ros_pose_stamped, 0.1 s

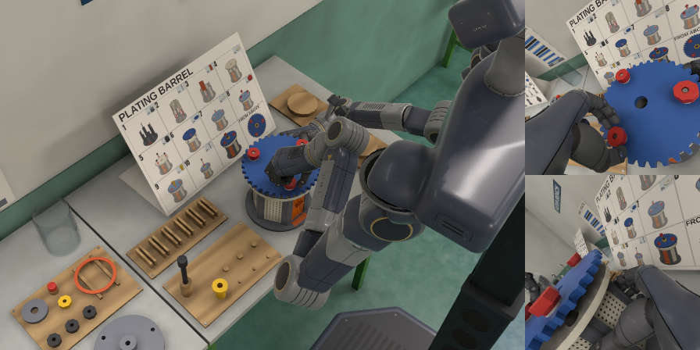R 456 -34 85, -39 91 -14, 92 40 0, 86, tips 15 -8 124, 21 94 126, 4 94 126, -12 93 122, -28 91 108. L 378 59 181, 0 -1 -100, -94 -35 0, 32, tips 15 -23 124, 24 -70 125, 6 -70 125, -10 -40 66, -21 -39 60. Base. Camera -102 819 1331, 37 -50 -78, -79 -61 2
right_pose: {position: {x: 0.4561, y: -0.0341, z: 0.0850}, orientation: {x: -0.415, y: -0.631, z: -0.361, w: 0.547}}
right_gripper: {position: 0.0865}
right_thumb: {thumb_x: 0.0152, thumb_y: -0.0077, thumb_z: 0.1243}
right_index: {index_x: 0.0207, index_y: 0.0936, index_z: 0.1257}
right_middle: {middle_x: 0.0044, middle_y: 0.0939, middle_z: 0.1260}
right_ring: {ring_x: -0.0123, ring_y: 0.0935, ring_z: 0.1217}
right_little: {little_x: -0.0280, little_y: 0.0915, little_z: 0.1084}
left_pose: {position: {x: 0.3782, y: 0.0586, z: 0.1805}, orientation: {x: 0.823, y: -0.569, z: 0.005, w: 0.005}}
left_gripper: {position: 0.0320}
left_thumb: {thumb_x: 0.0147, thumb_y: -0.0229, thumb_z: 0.1245}
left_index: {index_x: 0.0239, index_y: -0.0701, index_z: 0.1253}
left_middle: {middle_x: 0.0061, middle_y: -0.0697, middle_z: 0.1250}
left_ring: {ring_x: -0.0099, ring_y: -0.0401, ring_z: 0.0660}
left_little: {little_x: -0.0212, little_y: -0.0388, little_z: 0.0597}
base: {forward: 0.0000, left: 0.0000, turn_left: 0.000}

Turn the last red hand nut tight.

right_pose: {position: {x: 0.4560, y: -0.0343, z: 0.0853}, orientation: {x: -0.415, y: -0.631, z: -0.361, w: 0.548}}
right_gripper: {position: 0.0718}
right_thumb: {thumb_x: 0.0170, thumb_y: 0.0211, thumb_z: 0.1272}
right_index: {index_x: 0.0201, index_y: 0.0755, index_z: 0.1267}
right_middle: {middle_x: 0.0045, middle_y: 0.0876, middle_z: 0.1257}
right_ring: {ring_x: -0.0122, ring_y: 0.0891, ring_z: 0.1219}
right_little: {little_x: -0.0280, little_y: 0.0918, little_z: 0.1089}
left_pose: {position: {x: 0.3769, y: 0.0587, z: 0.1793}, orientation: {x: 0.835, y: -0.551, z: -0.003, w: 0.000}}
left_gripper: {position: 0.0291}
left_thumb: {thumb_x: 0.0155, thumb_y: -0.0226, thumb_z: 0.1245}
left_index: {index_x: 0.0239, index_y: -0.0651, index_z: 0.1253}
left_middle: {middle_x: 0.0061, middle_y: -0.0657, middle_z: 0.1250}
left_ring: {ring_x: -0.0099, ring_y: -0.0402, ring_z: 0.0660}
left_little: {little_x: -0.0209, little_y: -0.0388, little_z: 0.0597}
base: {forward: -0.0002, left: 0.0001, turn_left: 0.000}
